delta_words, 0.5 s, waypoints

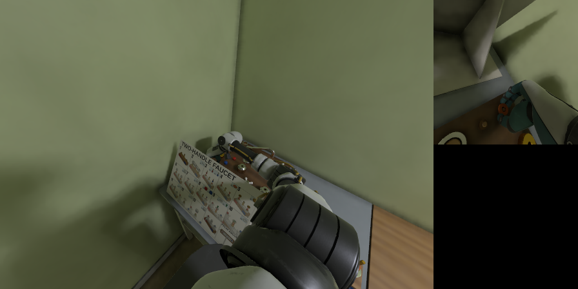R -22 663 557, 0 100 0, -99 0 14, 20, tips 15 30 124, 24 65 125, 6 65 125, -10 40 63, -21 39 57. Base. Head -48 42. Camera 689, 0 67 74, 100 0 0

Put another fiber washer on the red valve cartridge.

R right 4 up 47 near 5 ccw 9 close 15t500507498i500497499m500496499r500500495l500500496 B500500500 E501500
